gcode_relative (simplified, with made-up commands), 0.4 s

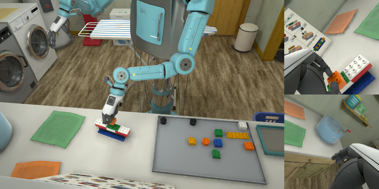R 476 -308 282, 0 0 -100, 100 0 0, 96, tips 15 -12 123, 21 106 124, 4 106 125. L 537 173 80, -1 0 -100, -93 -37 0, 8, tips 18 -31 107, 18 -62 108, 7 -45 63. Base. Camera 823 729 794, -48 -56 -68, -73 68 -5

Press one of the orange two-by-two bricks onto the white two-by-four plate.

T2 G91 G1 X12.5 Y-14.2 Z0.4 A0.1 B-0.2 C-1.1 S0.0
